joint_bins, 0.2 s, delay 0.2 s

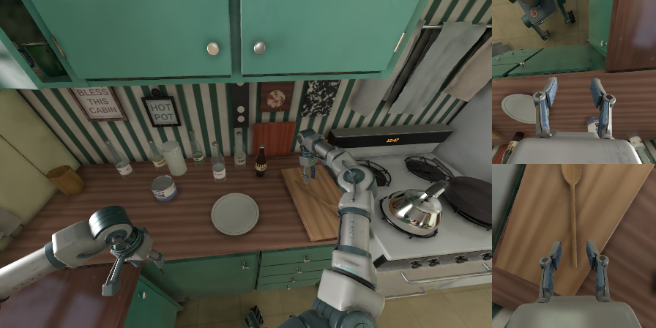R joints -57 129 36 51 115 -99 -23, 474 -593 118, -34 -7 -94, -20 98 0, 44. L joints 122 41 -101 118 -67 87 -135, 393 135 177, 0 0 -100, 48 88 0, 59. Torso joints 348. Base. Camera 90 -41 749, 66 -34 -67, -45 -89 0

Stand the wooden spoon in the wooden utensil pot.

130 127 128 132 128 128 130 118 128 128 128 128 128 128 128 157 128 128 128 128
